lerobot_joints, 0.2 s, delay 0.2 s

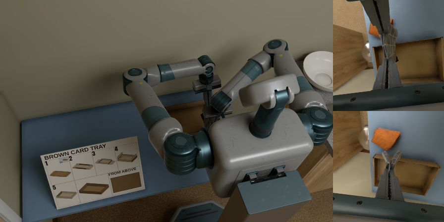R joints 82 14 -111 132 -121 94 -55, 416 -53 207, 27 -13 -95, 5 99 -12, 3. L joints 76 14 -94 97 86 -78 -98, 507 -52 208, -17 -14 -98, -1 99 -14, 4. Torso joints 891. Base. Camera -386 438 1550, 55 -17 -82, -24 -97 4
{"right_j1.pos": 81.6, "right_j2.pos": 14.0, "right_j3.pos": -111.2, "right_j4.pos": 132.0, "right_j5.pos": -121.5, "right_j6.pos": 93.7, "right_j7.pos": -55.5, "right_grip.pos": 2, "left_j1.pos": 76.0, "left_j2.pos": 14.2, "left_j3.pos": -93.7, "left_j4.pos": 97.3, "left_j5.pos": 86.1, "left_j6.pos": -78.0, "left_j7.pos": -97.7, "left_grip.pos": 3, "t1.pos": 891.4, "forward.pos": 0.0, "left.pos": 0.0, "turn_left.pos": 0.0}

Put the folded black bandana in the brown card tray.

{"right_j1.pos": 84.3, "right_j2.pos": 21.1, "right_j3.pos": -113.4, "right_j4.pos": 130.9, "right_j5.pos": -122.3, "right_j6.pos": 91.6, "right_j7.pos": -62.3, "right_grip.pos": 0, "left_j1.pos": 76.1, "left_j2.pos": 7.6, "left_j3.pos": -92.7, "left_j4.pos": 86.2, "left_j5.pos": 86.9, "left_j6.pos": -75.8, "left_j7.pos": -102.0, "left_grip.pos": 5, "t1.pos": 890.6, "forward.pos": 0.0, "left.pos": 0.0, "turn_left.pos": 0.0}
